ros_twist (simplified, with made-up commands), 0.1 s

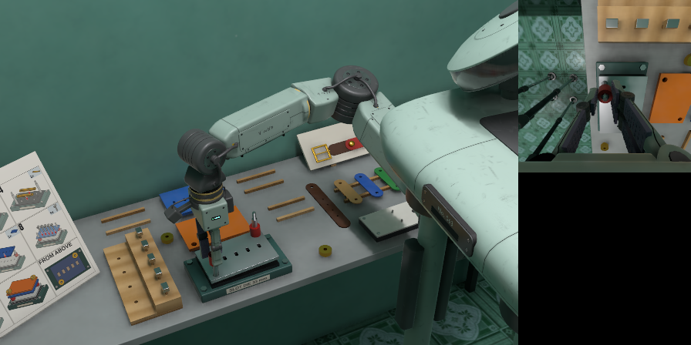R 448 411 889, 0 0 -100, 99 13 0, 21. Base. Camera -557 571 1774, 80 -21 -57, -29 -96 -5

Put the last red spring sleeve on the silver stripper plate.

twist: {linear: {x: -0.001, y: 0.000, z: -0.093}, angular: {x: 0.00, y: 0.00, z: 0.00}}
gripper: {position: 0.012}
cmd_vel: {linear: {x: 0.000, y: 0.000}, angular: {z: 0.00}}
